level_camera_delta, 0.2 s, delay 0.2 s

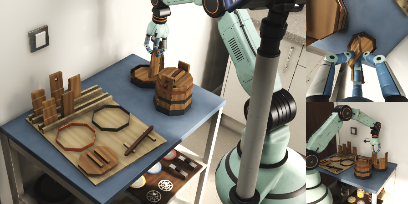R 75 903 1517, -4 100 3, -74 -5 67, 4, tips 0 -14 146, 5 5 143, -6 5 143. Base. Camera 1079, 5 61 79, 100 -7 0

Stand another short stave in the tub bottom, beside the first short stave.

R503510502498498496496t500517491i485489488m515489489 B500500500
